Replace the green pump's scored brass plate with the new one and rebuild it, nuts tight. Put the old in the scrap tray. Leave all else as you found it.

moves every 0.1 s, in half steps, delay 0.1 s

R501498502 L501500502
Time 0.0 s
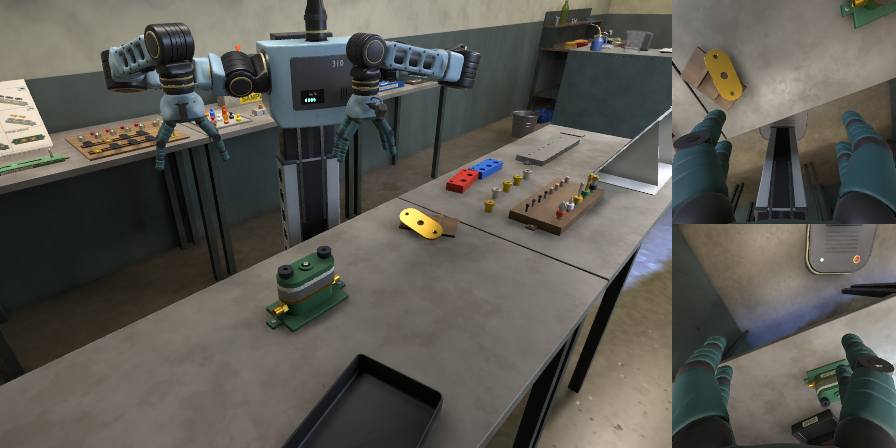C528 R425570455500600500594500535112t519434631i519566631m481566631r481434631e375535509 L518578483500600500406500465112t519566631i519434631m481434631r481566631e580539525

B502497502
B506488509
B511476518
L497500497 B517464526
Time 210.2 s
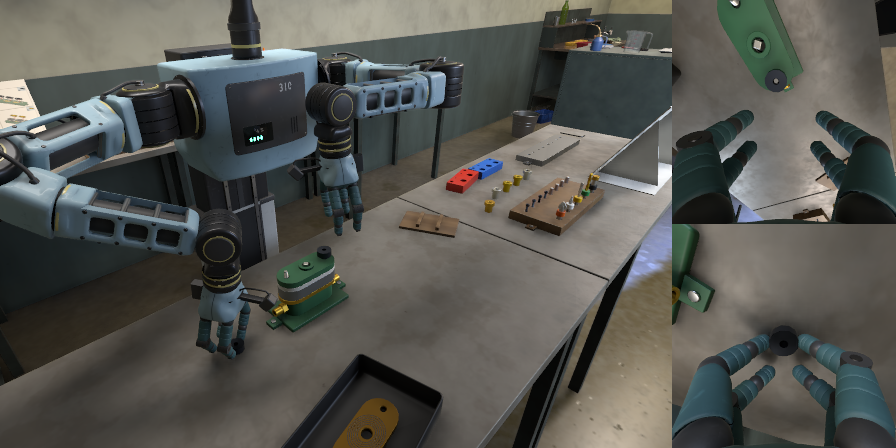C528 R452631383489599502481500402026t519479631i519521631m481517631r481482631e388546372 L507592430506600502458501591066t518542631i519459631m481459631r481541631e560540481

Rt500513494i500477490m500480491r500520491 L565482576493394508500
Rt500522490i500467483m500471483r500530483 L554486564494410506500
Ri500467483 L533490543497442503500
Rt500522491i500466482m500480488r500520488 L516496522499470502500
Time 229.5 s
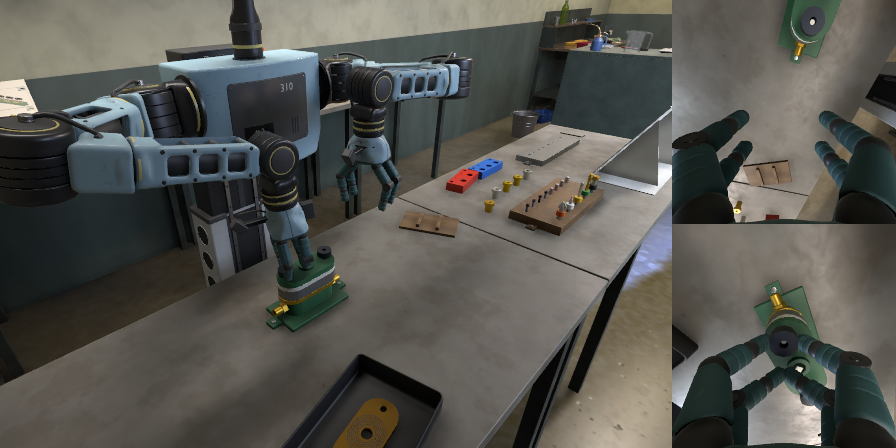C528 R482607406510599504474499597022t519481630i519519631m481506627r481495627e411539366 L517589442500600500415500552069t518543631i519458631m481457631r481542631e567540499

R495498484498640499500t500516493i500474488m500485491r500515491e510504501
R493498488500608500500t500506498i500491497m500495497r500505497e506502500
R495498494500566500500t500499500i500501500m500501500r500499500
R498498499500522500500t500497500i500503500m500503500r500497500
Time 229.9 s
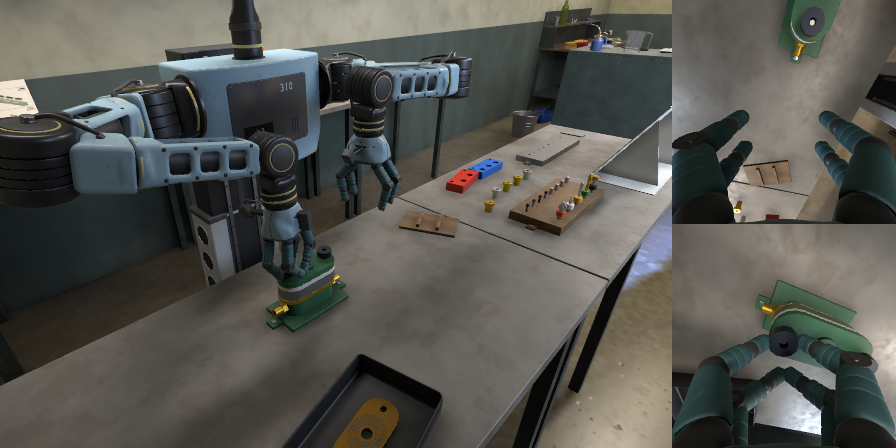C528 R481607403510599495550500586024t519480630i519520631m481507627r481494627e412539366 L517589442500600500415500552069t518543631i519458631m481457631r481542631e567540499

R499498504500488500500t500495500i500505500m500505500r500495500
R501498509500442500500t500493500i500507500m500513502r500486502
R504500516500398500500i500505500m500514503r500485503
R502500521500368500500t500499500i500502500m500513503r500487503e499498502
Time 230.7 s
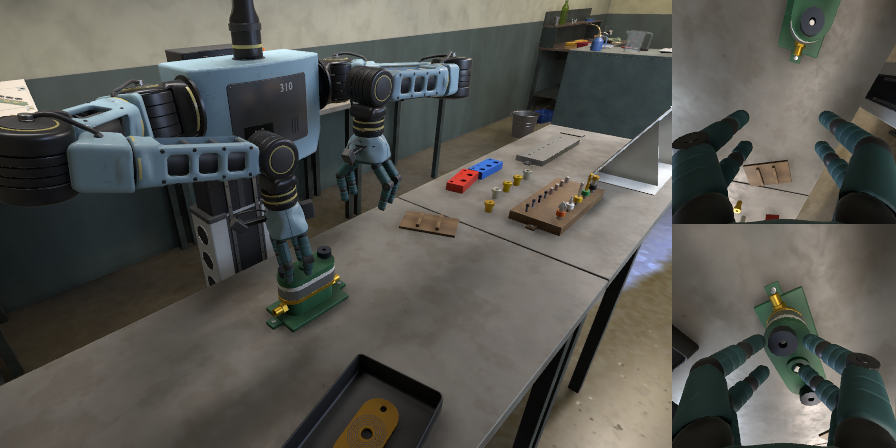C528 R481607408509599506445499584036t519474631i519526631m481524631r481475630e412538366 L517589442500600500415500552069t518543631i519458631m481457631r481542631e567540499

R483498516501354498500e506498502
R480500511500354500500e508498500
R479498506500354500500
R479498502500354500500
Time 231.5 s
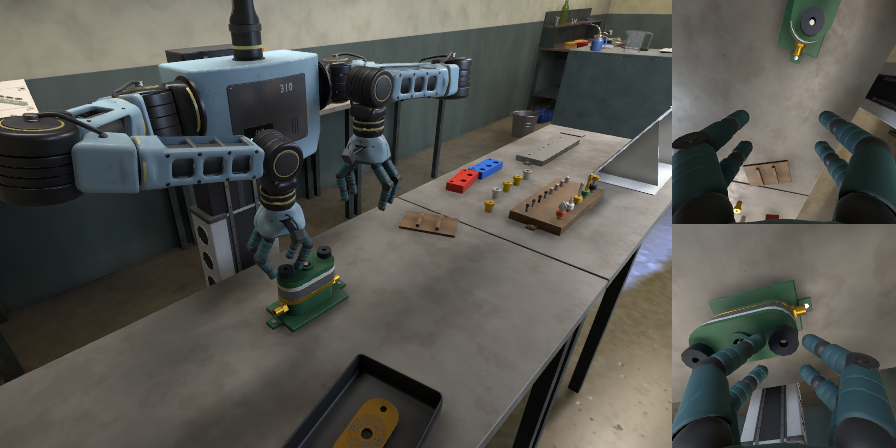C528 R474607408493599508427500432035t519475631i519526631m481525631r481475631e414538366 L517589442501600500415501552069t518543631i519458631m481457631r481542631e567540499

R488500484500354500500e509496499
R493498483500356500500e510496501
R495498482500356500500e506496500
R501500482500354500500e506496500
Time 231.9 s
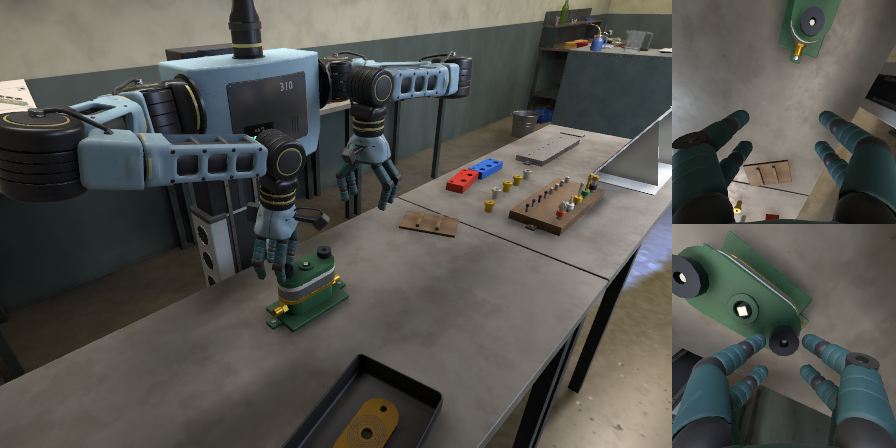C528 R473607405489599500504500400035t519475631i519526631m481525631r481475631e415537366 L517589442500600500415500552069t518543631i519458631m481457631r481542631e567540499

R506498481500354500500e506494502
R511500485500354500500e501494498
R514498488500354500500e500496500
R517498491500354500500e498496499
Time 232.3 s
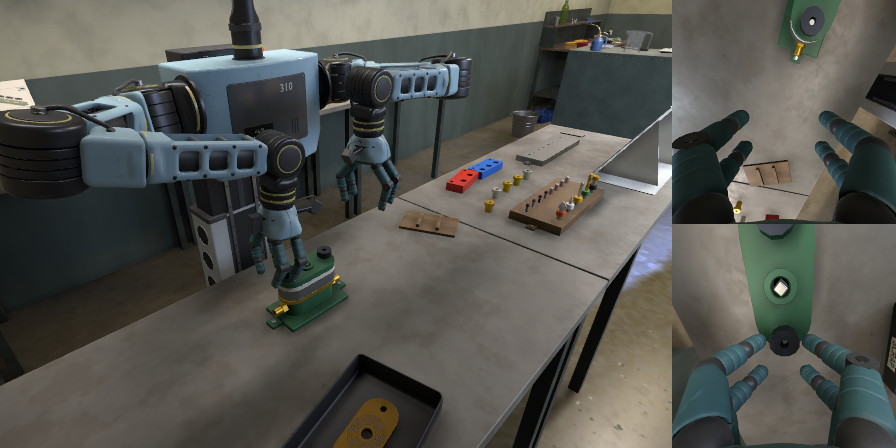C528 R475607402493599492579500439035t519475631i519526631m481525631r481475631e416536366 L517589442501600500415500552069t518543631i519458631m481457631r481542631e567540499

R518500495500356500500e498494501
R519500499500356500500
R518500503500362500500t500506500i500495500m500495500r500506500
R513498504500396500500i500489500m500490500r500510500
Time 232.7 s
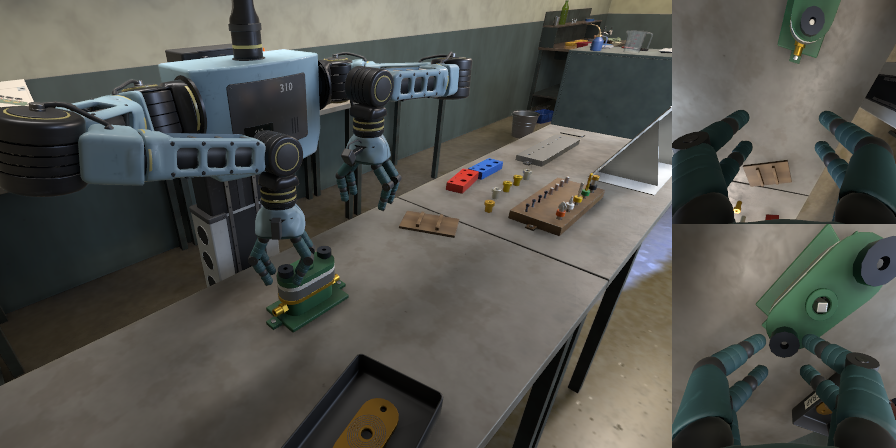C528 R478607401502599489598500520033t519476631i519525631m481525631r481475631e415536366 L517589442500600500415500552069t518543631i519458631m481457631r481542631e567540499

R507498504500438500500t500506499i500490500r500507500
Rt500506500i500501500m500495500r500505500
Rt500505499i500493498m500496499r500505499
R499500502501498498500t500514495i500480492m500484493r500517493
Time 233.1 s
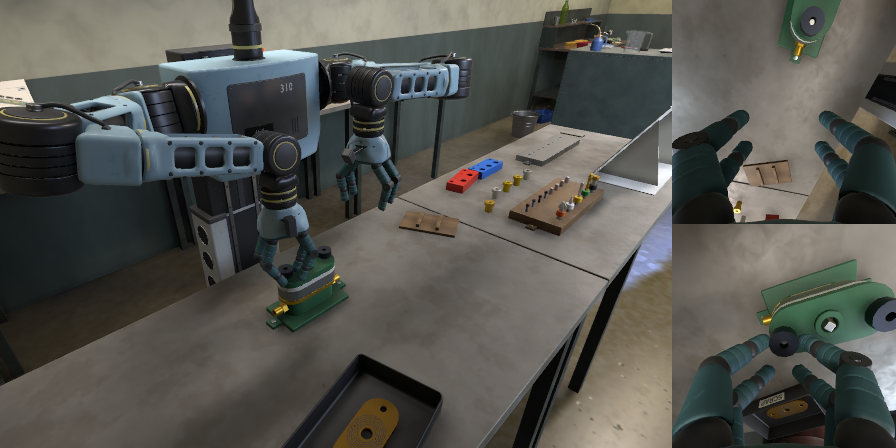C528 R479607401504599490589501545026t519480632i519522632m481517631r481483631e414536366 L517589442500600500415500552069t518543631i519458631m481457631r481542631e567540499

Rt500520491i500468485m500474486r500526486
Rt500515494i500475490m500483492r500517492
R499498502500508500500t500510496i500482494m500498499r500502499
R494498500499548502500i500482493m500498499r500502499
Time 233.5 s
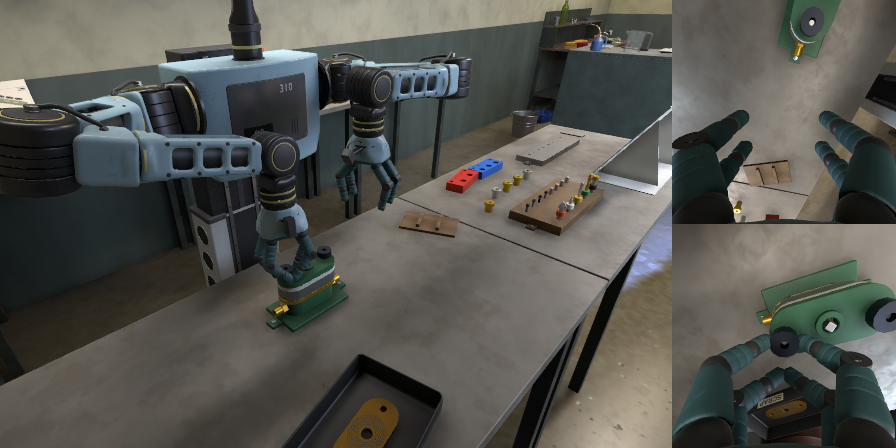C528 R479607401505599491589500545023t519481631i519520631m481506626r481494626e414536366 L517589442501600500415500552069t518543631i519458631m481457631r481542631e567540499

R486498498499596502500t500511496i500481493m500497499r500504499
R481498501500630500500m500495498r500505498e512498502
R478498504500644500500t500514495i500477491m500492496r500508496
R479498508500646500500t500517493i500474488m500489494r500511494
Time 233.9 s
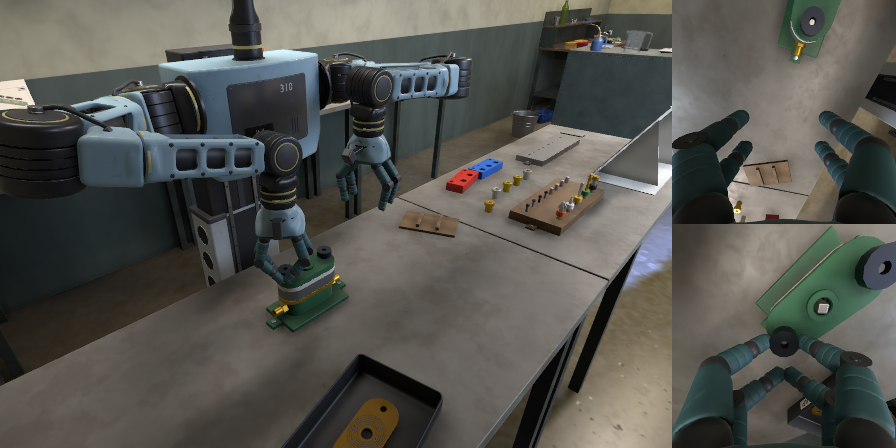C528 R477607401498599490598500482023t519481631i519520631m481506627r481494627e415536366 L517589442501600500415500552069t518543631i519458631m481457631r481542631e567540499

R479498513499646502500t500519492i500471486m500486492r500514492
R483498516499646502500t500521491i500468484m500484490r500516490
R486496519499648502500t500522490i500465482m500481489r500519489e501502498
R492496520500648500500
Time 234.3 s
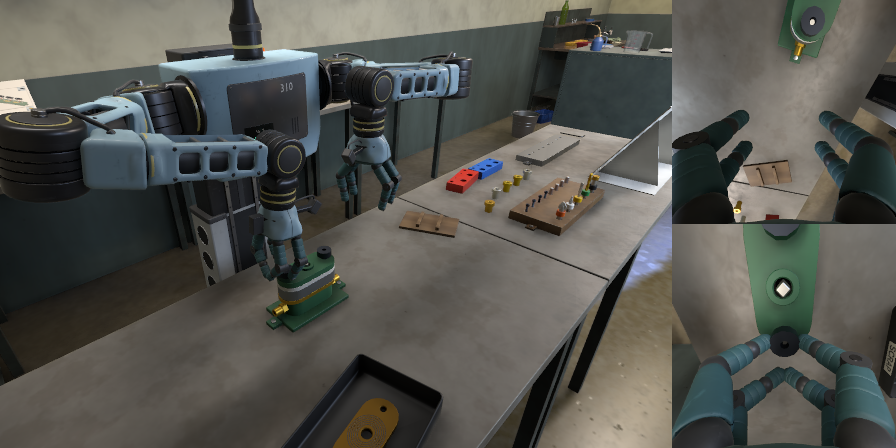C528 R474607403490599495549501413022t519482630i519520631m481505626r481495626e416537366 L517589442500600500415500552069t518543631i519458631m481457631r481542631e567540499

R495498524500648500500r500518489
R499498523498646499500e498502501
R504496522500646500500e495500503
R508496521500646500500
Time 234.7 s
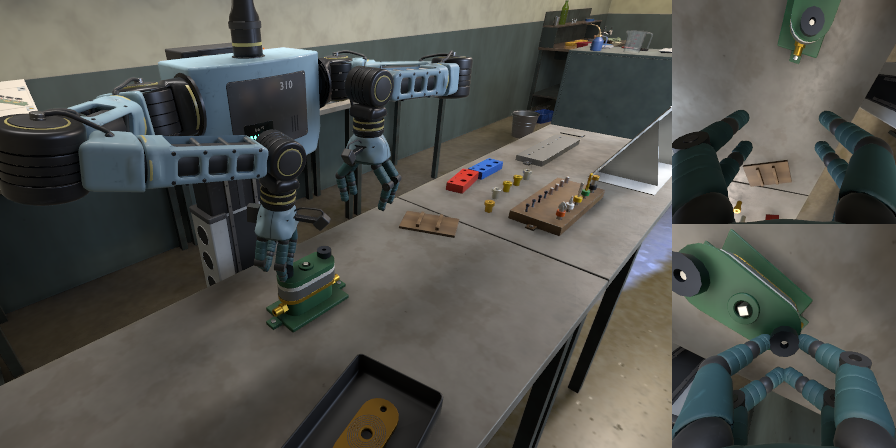C528 R473607407490599504465500406022t519482630i519520631m481505626r481495626e415538366 L517589442500600500415500552069t518543631i519458631m481457631r481542631e567540499

R511496518500648500500
R514498515500648500500
R517496512500648500500e493500502
R519496508500646500500e493498502
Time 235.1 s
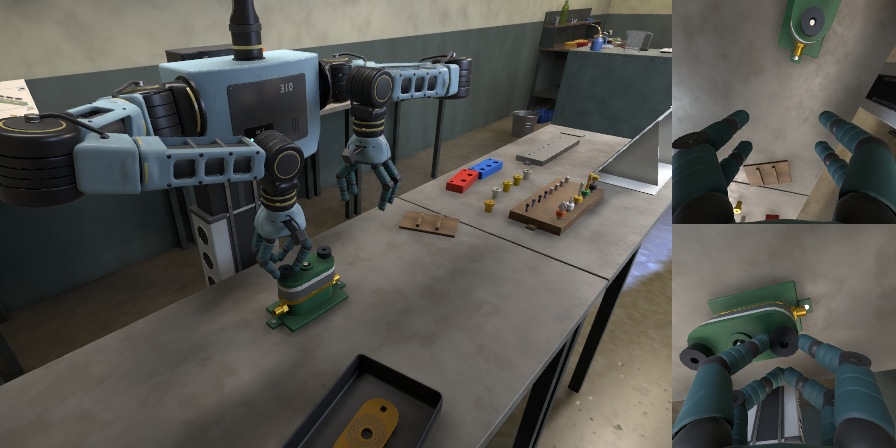C528 R476607409496599511405500468022t519482630i519519631m481505626r481495626e413539366 L517589442500600500415500552069t518543631i519458631m481457631r481542631e567540499

R518496503500646500500e495498503
R517496499500646500500e495500503
R518496495498648499500e498500501
R516498490498648501500e500500500
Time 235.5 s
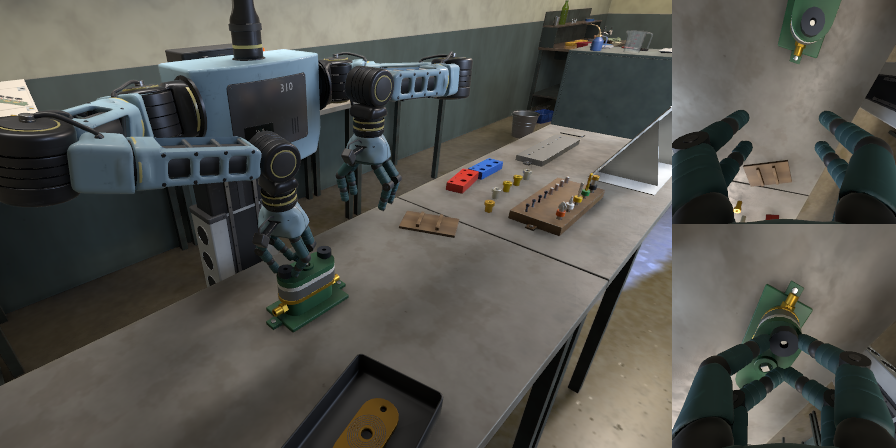C528 R480607409505599510414500552022t519481630i519519631m481505626r481495626e412538366 L517589442500600500415500552069t518543631i519458631m481457631r481542631e567540499

R512496487500648500500
R508496486500648500500
R505496483500648500500
R499496483499646502500e507494498
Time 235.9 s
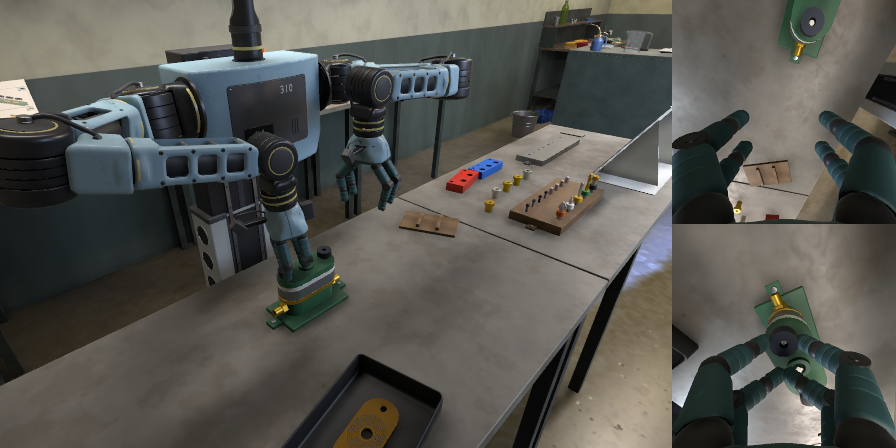C528 R482607406511599502485499599022t519481631i519519631m481505626r481495626e411539366 L517589442500600500415500552069t518543631i519458631m481457631r481542631e567540499

R496496484499640502500t500517493i500474488m500486492r500514492
R495496488498606501500t500506498i500490497m500495498r500505498
R495496494498566499500t500499500i500501500m500501500r500499500
R498496499498522499500t500497500i500503500m500503500r500497500
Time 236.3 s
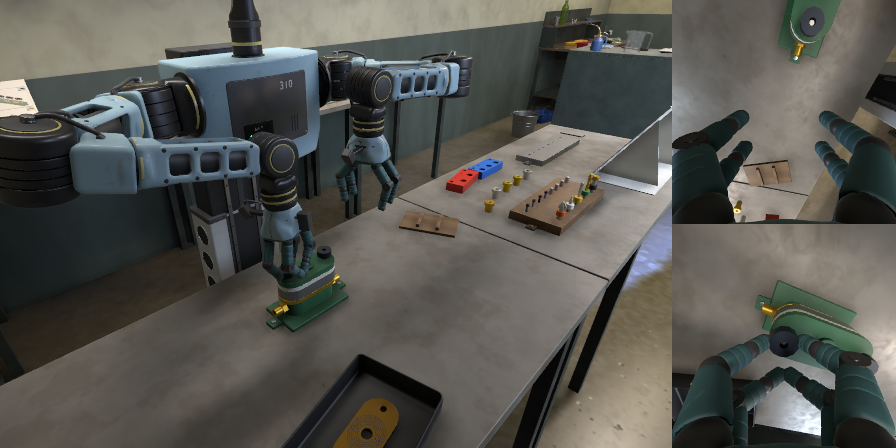C528 R481607403509599495550500587024t519480631i519520631m481506627r481494627e412539366 L517589442501600500415500552069t518543631i519458631m481457631r481542631e567539499

R501498504500490500500t500495500i500505500m500505500r500495500
R503500509500442500500t500493500i500507499m500513502r500487502
R504500516500398500500i500504500m500514503r500485503
R502498521500368500500t500499500i500501500m500513503r500487503e496496501
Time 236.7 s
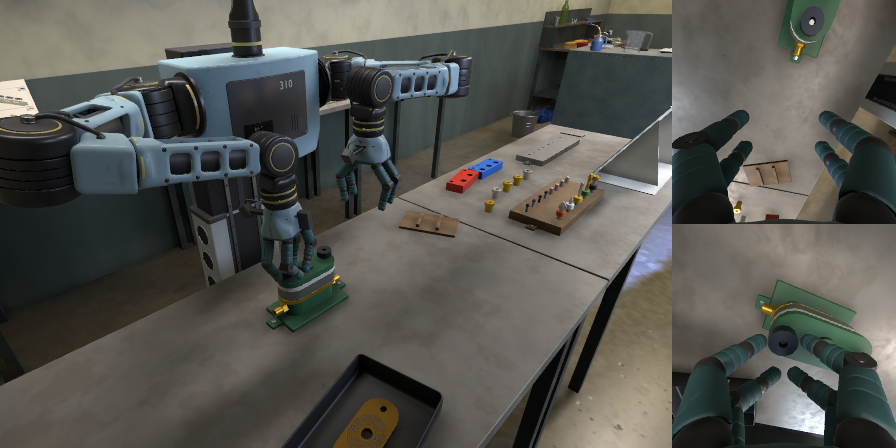C528 R482607404511599497527500596037t519473631i519526631m481516628r481484628e412539366 L517589442500600500415500552069t518543631i519458631m481457631r481542631e567539499

R497498522500356500500m500509502r500491502e498494501
R494498521500354500500e501494502
R490498520500352500500m500503501r500497501e498498499
R486500519500352500500e501500498
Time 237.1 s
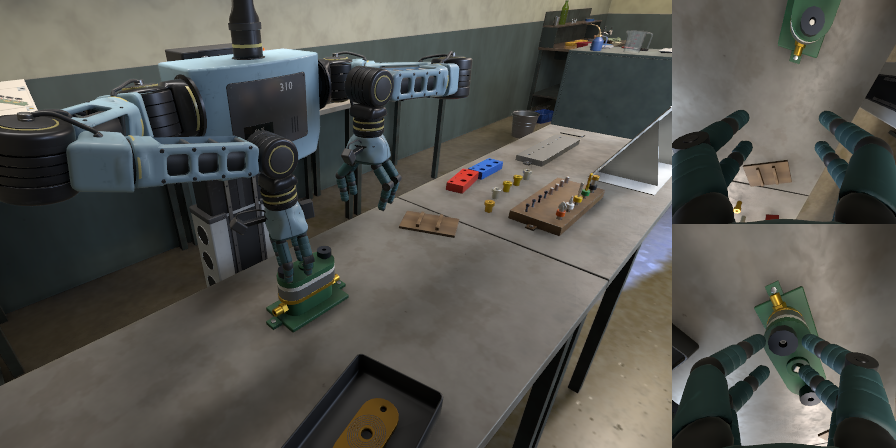C528 R481607407509599505454500589035t519474631i519526631m481524630r481476630e412538366 L517589442501600500415501552069t518543631i519458631m481457631r481542631e567540499

R483500516500352500500e506498500
R480500511500354500500
R479498506500354500500
R478498504502354501500
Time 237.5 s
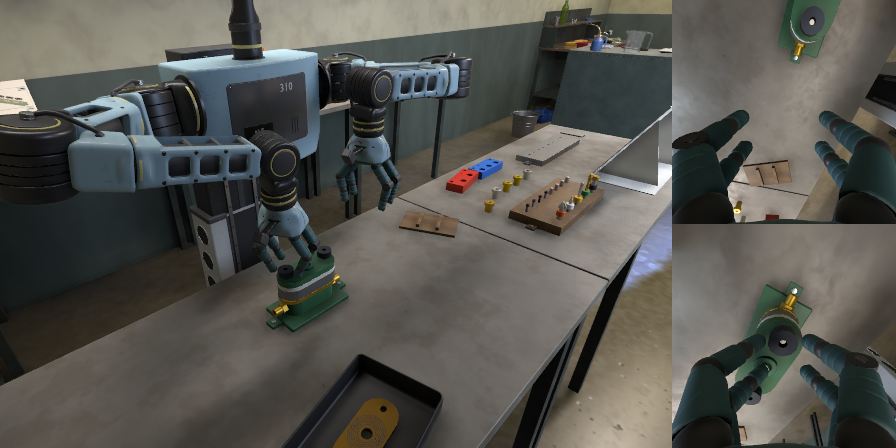C528 R478607409502599511402500521035t519475631i519525631m481525631r481475631e412538366 L517589442501600500415500552069t518543631i519458631m481457631r481542631e567540499

R479500500502354501500
R481500494501354498500e509494499
R483498488501352498500
R486498485500352500500
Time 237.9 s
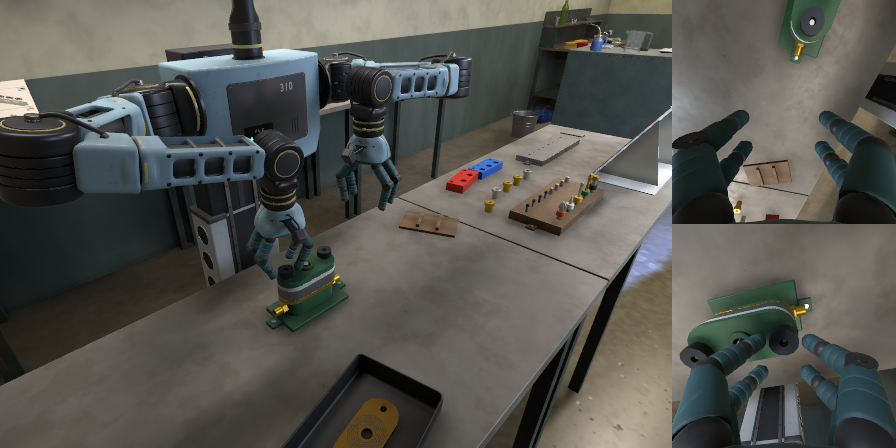C528 R474607408493599508428500431035t519475631i519525631m481525631r481475631e414538366 L517588442500600500415500552069t518543631i519458631m481457631r481542631e567539499

R488500484500352500500
R493500483500354500500
R497500482500354500500e504494499
R503498482500354500500e506490500
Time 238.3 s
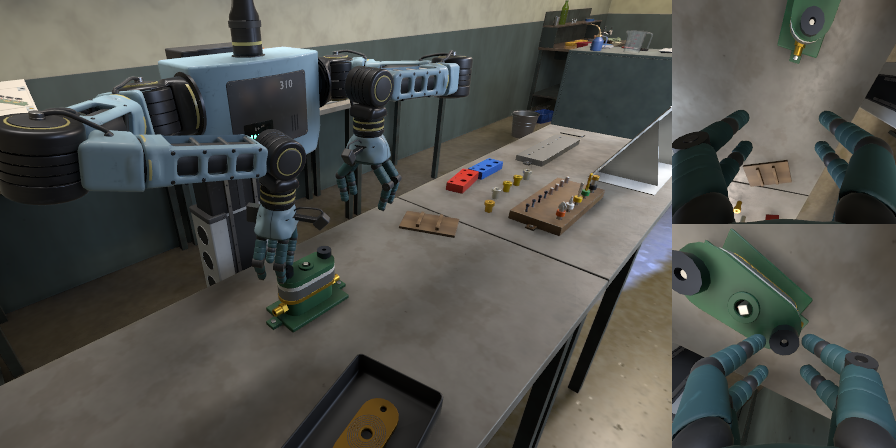C528 R473607405489599500507500400035t519475631i519525631m481525631r481475631e415538366 L517589442500600500415500552069t518543631i519458631m481457631r481542631e567539499

R508498481500354500500e506488502
R511498485500354500500
R512500487500360500500t500505500i500494500m500495500r500505500
R511500493500396500500t500502500i500497500m500497500r500503500
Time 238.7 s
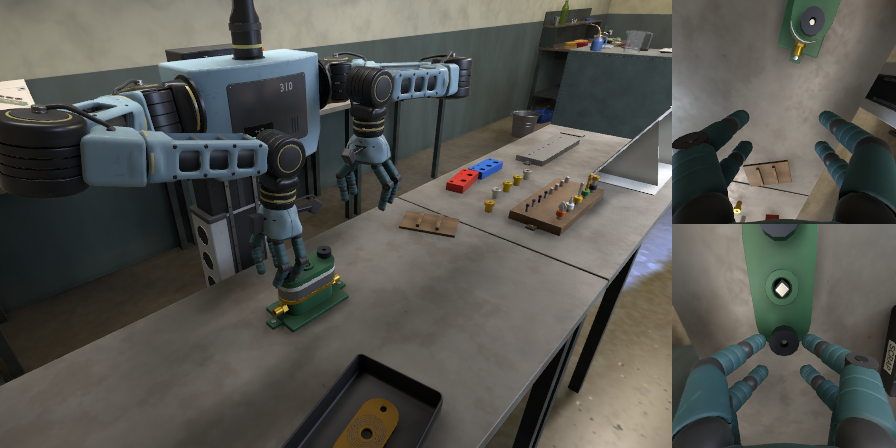C528 R475607402493599491581500441033t519475631i519525631m481525631r481475631e416536366 L517589442501600500415500552069t518543631i519458631m481457631r481542631e567540499

R506500495500438500500t500509498i500485496m500486496r500514496
R502498501500474500500t500504500i500498500m500496500r500505500
R499498502t500499501i500501500m500496501
Ri500501500m500499502r500501502
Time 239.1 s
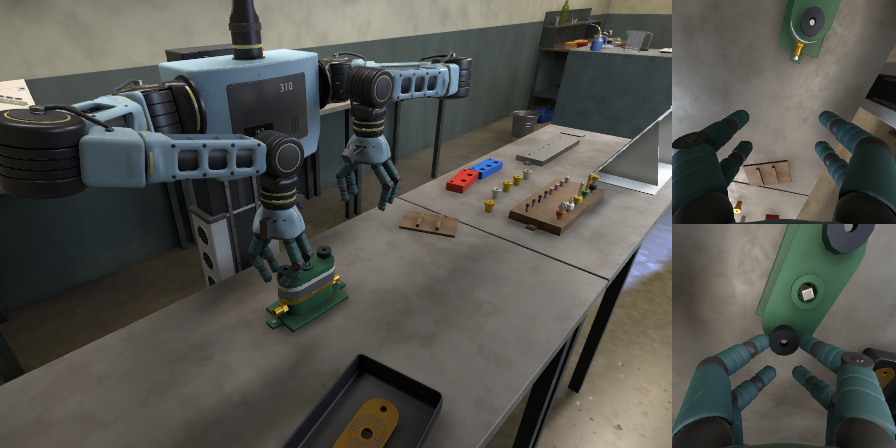C528 R476607401496599490594500465027t519479631i519522631m481517630r481483630e415536366 L517589442500600500415500552069t518543631i519458631m481457631r481542631e567540499

Rt500505499i500491498m500495499r500505499
Rt499515495i500477492m500482492r500518492
R499500504500508500500t499523490i500465483m500471483r500529483
R494500506500546500500t500529485i500458473m500466476r500534476
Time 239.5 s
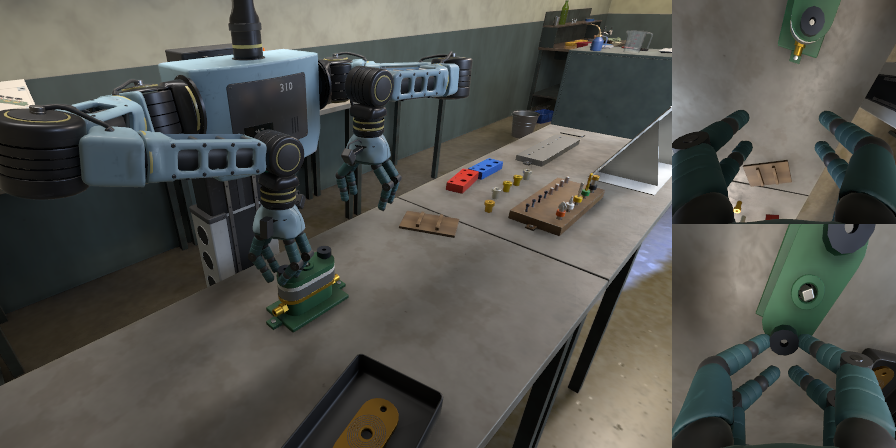C528 R476607401496599490593501464023t518481631i519520631m481506626r481494626e415536366 L517589442500600500415500552069t518543631i519458631m481457631r481542631e567540499

R486498510500590500500t500528485i500458472m500473480r500527480
R485498514500624500500t500529485i500456471m500472480r500528480e504500501
R487498517500638500500t500529485m500472479
R490498520500642500500
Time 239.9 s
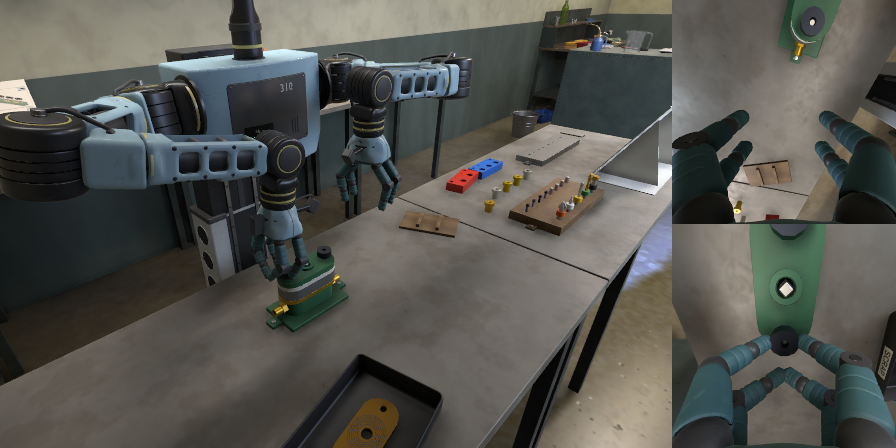C528 R474607403491599494555500417021t518482630i519519631m481505626r481495626e416537366 L517589442500600500415500552069t518543631i519458631m481457631r481542631e567540499

R494498521500642500500
R497498522499640502500
R502498521499640502500e496502499
R506498521499640502500e492498498
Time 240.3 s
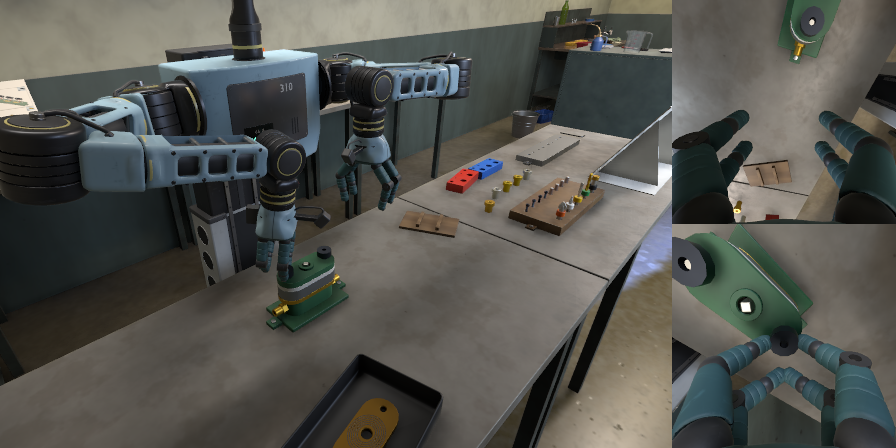C528 R473607406489599503475500403021t518482630i519519631m481505626r481495626e415538366 L517589442500600500415500552069t518543631i519458631m481457631r481542631e567540499

R509498519500642500500e493498502
R512498516500642500500e491502501
R514498515500642500500e491504501
R516498509500642500500e491502501
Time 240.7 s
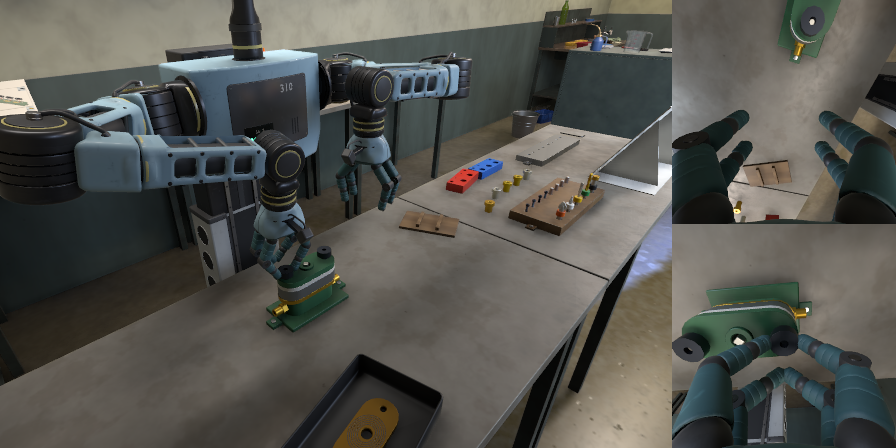C528 R475607409494599510411500455021t518482630i519519631m481505626r481495626e414538366 L517589442500600500415500552069t518543631i519458631m481457631r481542631e567540499

R517498505498640499500
R518498501498640499500
R517498499500640500500
R516498495500642500500
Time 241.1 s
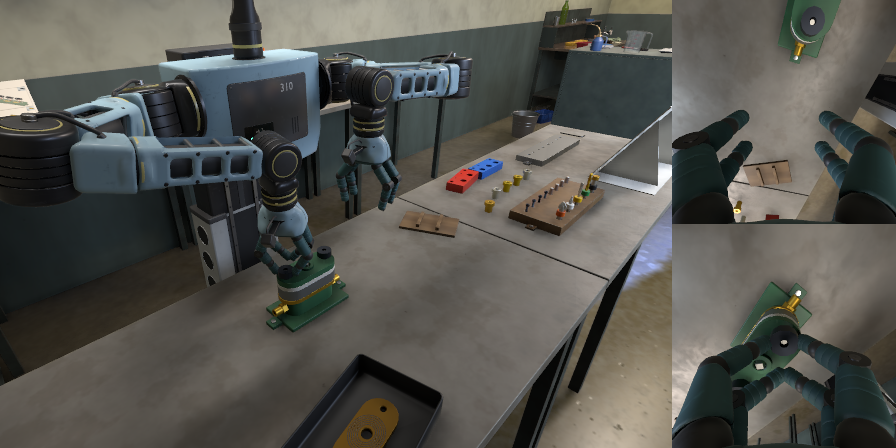C528 R479607409503599510407500536021t518482630i519519631m481505626r481495626e412539366 L517589442500600500415500552069t518543631i519458631m481457631r481542631e567540499

R514498490500642500500e499498502
R510498486498642499500e498492499
R507498485498634499500
R503498490500596500500i499457470r500528479
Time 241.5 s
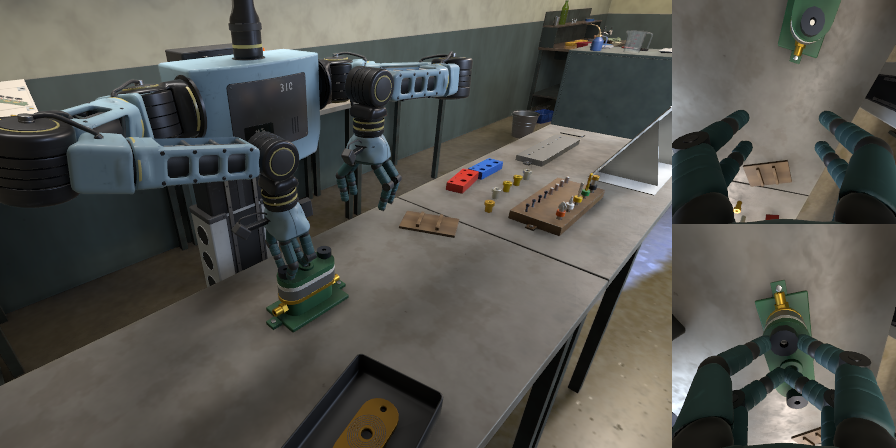C528 R482607407510599504463500593021t518482630i519518631m481505626r481495626e412538366 L517589442500600500415500552069t518543631i519458631m481457631r481542631e567540499

R501498496500552500500i499457470
Ri499457470
Ri499457470
Ri498457470
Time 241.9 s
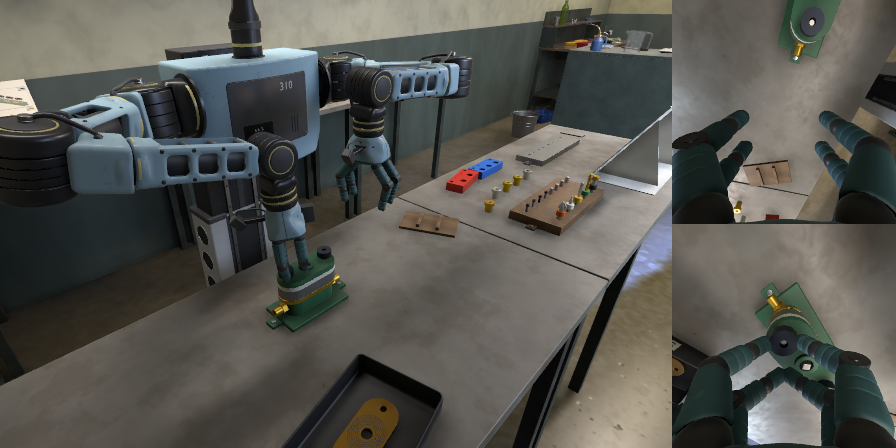C528 R482607406511599502485499599021t517482630i519518631m481505626r481496626e412539366 L517589442500600500415500552069t518543631i519458631m481457631r481542631e567540499

R499498504500504500500i498457470
R499498502500516500500i498457470
R500498500500530500500i498457470
R499496498500540500500i498457470
R499496498500542500500i498457470
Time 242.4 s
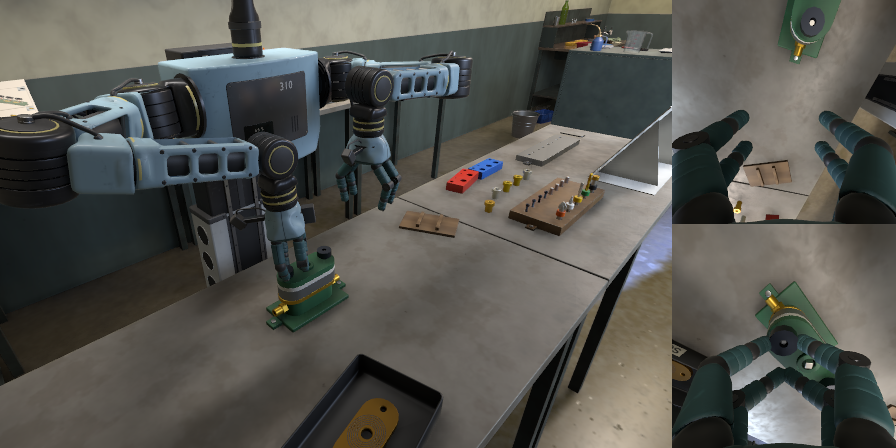C528 R482607405511599501497499600021t517482630i519518631m481505626r481496626e412539366 L517589442500600500415500552069t518543631i519458631m481457631r481542631e567540499

R498498499498532499500t502529485i498457470
Ri498457470
Ri498457470
Ri497457470
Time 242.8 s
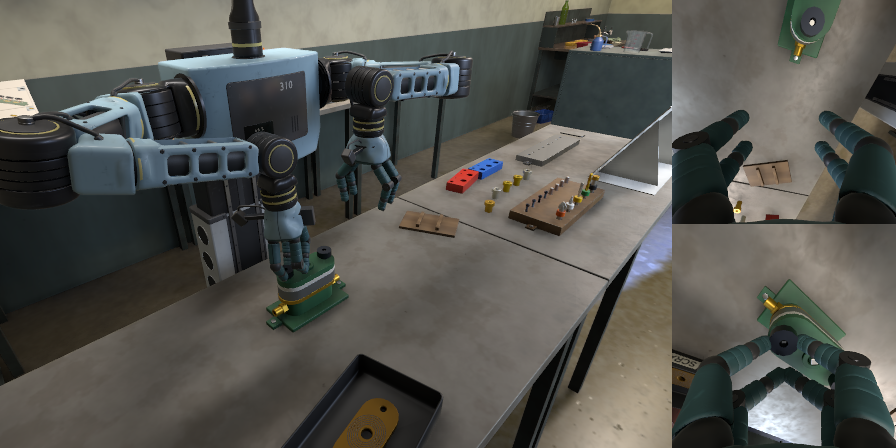C528 R482607405511599499510500599021t518482630i519518631m481505626r481496626e412539366 L517589442500600500415500552069t518543631i519458631m481457631r481542631e567540499

Ri497457470
R499498502499506502500i497457470
R498498499499522502500i497457470
R499498498500540500500i497457470
R497498495500554500500i497457470
R497498495500556500500t501529486i497457470e502494499
